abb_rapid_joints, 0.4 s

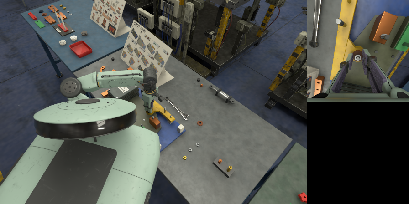R joints -64 111 72 129 -117 -91 -141, 565 -37 84, 0 1 -100, -96 29 0, 25. Torso joints 614. Base. Camera -91 -245 1005, 59 17 -79, 28 -96 0
MoveAbsJ [-64.0,111.0,71.7,128.7,-117.4,-90.6,-141.4], vmax, fine, tool0;
g_MoveTo 25.2;
Set_torso [614.0];
Set_base [0.0,0.0,0.0];

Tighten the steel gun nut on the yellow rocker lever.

MoveAbsJ [-64.2,111.5,71.8,128.7,-117.6,-90.2,-143.9], vmax, fine, tool0;
Set_base [0.0,-0.1,0.0];
